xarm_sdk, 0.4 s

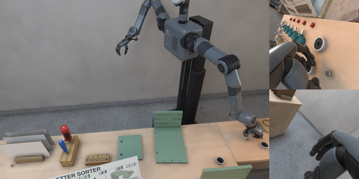R 437 -339 299, 13 0 -99, 99 0 13, 37, tips 17 20 124, 26 73 125, 6 73 125, -15 73 121. L -100 689 50, -11 -33 -94, 82 -57 10, 14, tips 17 -25 108, 26 -68 109, 6 -44 74, -13 -41 67. Base. Camera 827 1133 1084, -24 -74 -63, -93 36 -6
right.set_servo_cartesian([436.7, -339.3, 298.7, 172.5, -0.3, 90.1])
right.set_gripper_position(324)
right.move_thumb(16.9, 20.0, 123.7)
right.move_index(25.9, 73.3, 125.0)
right.move_middle(5.6, 73.0, 124.6)
right.move_ring(-14.9, 72.7, 121.0)
left.set_servo_cartesian([-100.1, 689.4, 49.6, 173.8, 19.5, 53.2])
left.set_gripper_position(123)
left.move_thumb(17.3, -25.4, 107.7)
left.move_index(25.8, -67.5, 109.4)
left.move_middle(5.6, -43.9, 74.5)
left.move_ring(-13.1, -40.5, 66.7)
base.move(0.0, 0.0, 0.0)

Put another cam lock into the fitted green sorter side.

right.set_servo_cartesian([436.9, -339.4, 298.5, 172.5, -0.3, 90.1])
right.set_gripper_position(327)
right.move_thumb(16.9, 20.1, 123.7)
right.move_index(25.5, 73.2, 125.0)
right.move_middle(5.6, 72.8, 124.6)
right.move_ring(-14.8, 72.0, 121.0)
left.set_servo_cartesian([-102.0, 689.1, 28.1, 174.0, 20.0, 53.3])
left.set_gripper_position(121)
left.move_thumb(17.3, -24.8, 107.8)
left.move_index(26.1, -67.4, 109.5)
left.move_middle(5.6, -43.9, 74.6)
left.move_ring(-13.3, -40.7, 66.2)
